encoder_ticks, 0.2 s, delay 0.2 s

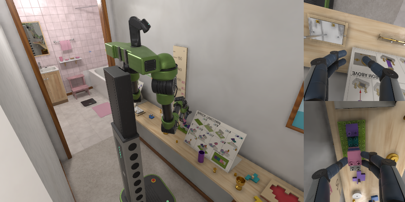R joints -40 10 91 -20 -68 -148, 486 72 962, -3 -2 -100, -98 -17 4, 28, tips 0 -22 144, 12 23 146, -12 23 146. L joints 66 18 89 -24 -75 -142, 262 738 1022, -1 0 -100, -25 97 0, 37, tips 0 28 146, 12 -27 147, -12 -27 146. Torso joints 784. Base. Camera -403 -953 1893, 42 77 -47, 86 -50 -5
1597,2159,3080,1823,1277,362,28,0,-22,144,12,23,146,-12,23,146,2799,2252,3065,1770,1191,427,37,0,28,146,12,-27,147,-12,-27,146,784,0,0,2048

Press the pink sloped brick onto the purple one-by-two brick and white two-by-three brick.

1597,2158,3082,1824,1275,362,34,0,-25,144,12,26,146,-12,26,146,2800,2252,3067,1770,1190,427,37,0,28,146,12,-27,147,-12,-27,146,784,0,0,2048
